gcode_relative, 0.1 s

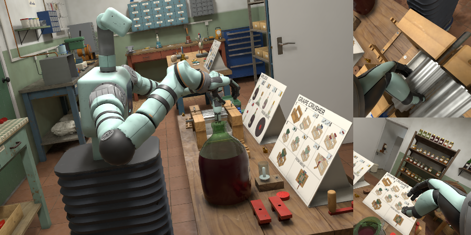R 446 -270 1123, 31 40 -86, 92 8 37, 26, tips 13 20 105, 20 59 105, 5 58 106. L 473 387 870, -1 62 -79, -1 79 62, 47, tips 12 -8 104, 20 -68 105, 5 -68 105. Base. Camera 274 -1403 1409, 0 96 -27, 99 -4 -15

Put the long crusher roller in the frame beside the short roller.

T2 G91 G1 X0.2 Y-0.1 Z-0.9 A0.0 B0.0 C0.0 S32.6
T2 M100 (thumb) -2.2 8.5 3.0
T2 M100 (index) 0.7 -4.5 1.5
T2 M100 (middle) 0.2 -3.7 1.3
